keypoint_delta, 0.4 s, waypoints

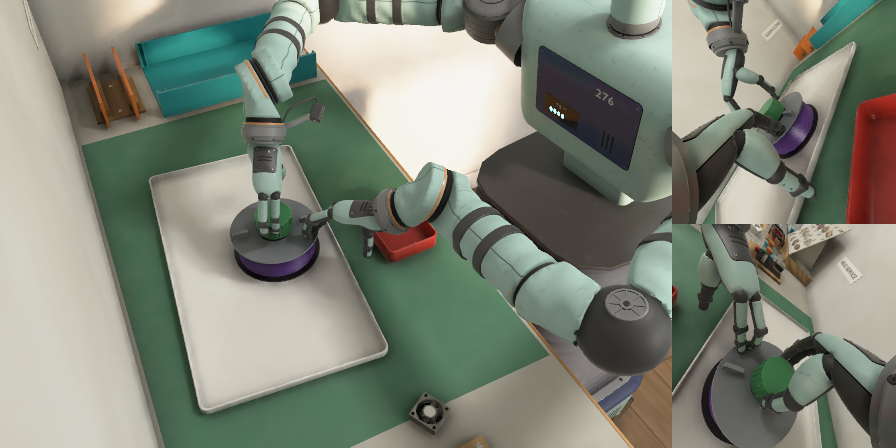R -106 677 666, -1 100 1, -5 1 -100, 49, tips 11 8 104, 18 70 105, 3 71 105. L -6 712 639, -25 97 7, 93 26 -26, 81, tips 13 7 104, 18 -87 105, 4 -88 104. Base. Camera 761, -1 72 69, 100 2 0

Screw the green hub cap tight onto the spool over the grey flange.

R498503498543500461462499536t504523497i499487499m500491499 L497505500501498501508505498i500503500m499504502 B500500500
